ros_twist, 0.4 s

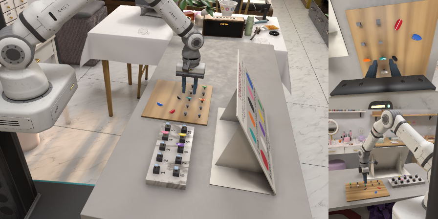R 626 218 59, 0 0 -100, -99 13 0, 33. Base. Camera 606 -848 699, -6 82 -57, 100 9 1

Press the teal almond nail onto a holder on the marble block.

twist: {linear: {x: 0.000, y: 0.001, z: -0.010}, angular: {x: 0.00, y: 0.00, z: 0.00}}
gripper: {position: 0.033}
cmd_vel: {linear: {x: 0.000, y: 0.000}, angular: {z: 0.000}}
